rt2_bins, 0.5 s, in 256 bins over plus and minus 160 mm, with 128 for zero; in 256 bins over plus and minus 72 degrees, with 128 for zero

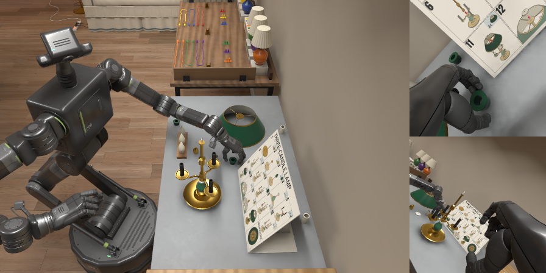R 329 -372 343, 35 54 -77, 42 64 64, 37, tips 15 11 113, 15 83 114, 6 44 74, -10 40 66, -21 39 59. L 613 253 20, 0 0 -100, -99 -12 0, 46, tips 15 -16 124, 24 -77 126, 6 -77 125, -10 -40 66, -21 -39 59. Base. Camera 843 -809 1197, -24 69 -69, 94 33 0

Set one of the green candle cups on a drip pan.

0 128 128 128 128 128 128 157 128 128 128 128 128 128 128 128 128 128 128 128 128 128 128 128 128 128 128 128 127 160 128 123 128 128 132 128 128 132 128 128 128 128 128 128 128 128 128 128
